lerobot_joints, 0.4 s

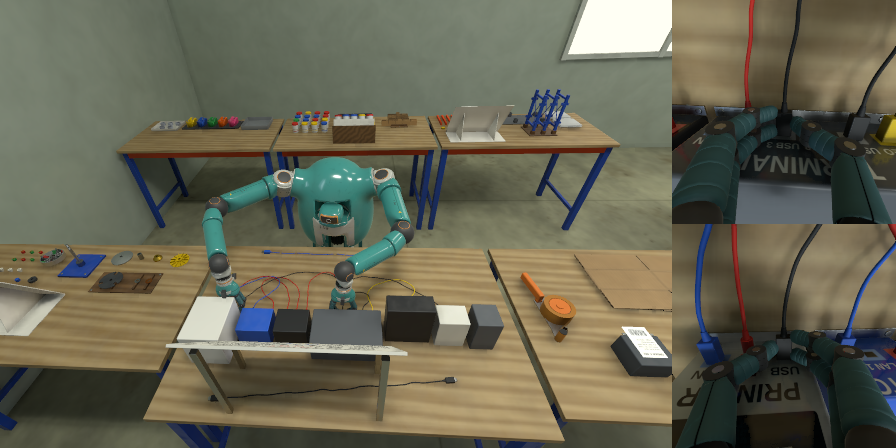R joints 79 73 -73 80 94 -71 -68, 559 -379 909, 15 6 -99, -5 100 5, 12, tips 0 -15 144, 12 15 146, -12 14 146. L joints 89 32 -68 68 84 -86 -39, 563 56 909, 2 -6 -100, 3 100 -6, 12, tips 0 15 144, 12 -15 147, -12 -14 146. Torso joints 473. Base. Camera 1312 119 1966, -78 -7 -63, -6 100 -4
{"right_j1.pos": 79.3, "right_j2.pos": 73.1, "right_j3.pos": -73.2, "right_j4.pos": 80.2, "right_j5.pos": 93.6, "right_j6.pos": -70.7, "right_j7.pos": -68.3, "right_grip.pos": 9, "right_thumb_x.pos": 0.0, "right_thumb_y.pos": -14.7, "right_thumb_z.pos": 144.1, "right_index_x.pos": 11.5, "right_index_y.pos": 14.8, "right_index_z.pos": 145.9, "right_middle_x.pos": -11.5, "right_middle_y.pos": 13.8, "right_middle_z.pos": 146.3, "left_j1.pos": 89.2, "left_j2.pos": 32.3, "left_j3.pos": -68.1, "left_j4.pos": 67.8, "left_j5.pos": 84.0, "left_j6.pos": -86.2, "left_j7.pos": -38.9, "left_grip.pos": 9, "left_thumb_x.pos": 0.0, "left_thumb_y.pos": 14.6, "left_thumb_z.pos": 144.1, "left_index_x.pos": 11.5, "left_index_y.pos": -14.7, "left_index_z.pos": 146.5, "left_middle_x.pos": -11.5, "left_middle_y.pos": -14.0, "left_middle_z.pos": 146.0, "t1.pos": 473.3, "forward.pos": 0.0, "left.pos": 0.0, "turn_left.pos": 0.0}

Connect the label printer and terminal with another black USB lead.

{"right_j1.pos": 79.3, "right_j2.pos": 73.0, "right_j3.pos": -73.2, "right_j4.pos": 80.1, "right_j5.pos": 93.6, "right_j6.pos": -70.7, "right_j7.pos": -68.3, "right_grip.pos": 15, "right_thumb_x.pos": 0.0, "right_thumb_y.pos": -18.9, "right_thumb_z.pos": 144.6, "right_index_x.pos": 11.5, "right_index_y.pos": 18.3, "right_index_z.pos": 146.2, "right_middle_x.pos": -11.5, "right_middle_y.pos": 17.2, "right_middle_z.pos": 146.7, "left_j1.pos": 89.1, "left_j2.pos": 32.1, "left_j3.pos": -67.8, "left_j4.pos": 66.7, "left_j5.pos": 84.6, "left_j6.pos": -86.4, "left_j7.pos": -39.6, "left_grip.pos": 15, "left_thumb_x.pos": 0.0, "left_thumb_y.pos": 18.3, "left_thumb_z.pos": 144.4, "left_index_x.pos": 11.5, "left_index_y.pos": -17.3, "left_index_z.pos": 147.0, "left_middle_x.pos": -11.5, "left_middle_y.pos": -16.7, "left_middle_z.pos": 146.2, "t1.pos": 473.3, "forward.pos": 0.0, "left.pos": 0.0, "turn_left.pos": 0.0}
